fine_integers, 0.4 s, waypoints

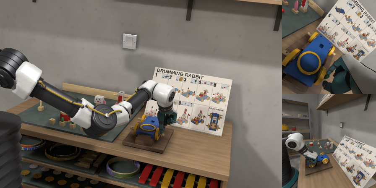R 512 -593 89, -5 -3 -100, 100 -1 -5, 9, tips 15 30 124, 15 63 126, 7 44 74, -10 41 66, -21 39 60. Base. Camera -791 -831 690, 92 25 -32, 29 -95 9
51170,-59290,8926,-22229,-22021,876,868,1509,2982,12430,1509,6306,12592,655,4396,7432,-1002,4053,6597,-2108,3886,5955,0,0,0

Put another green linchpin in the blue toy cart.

50959,-59245,8967,-22222,-22017,878,836,1522,2966,12434,1524,6246,12589,647,4398,7364,-1007,4058,6553,-2077,3891,5961,-2,0,1
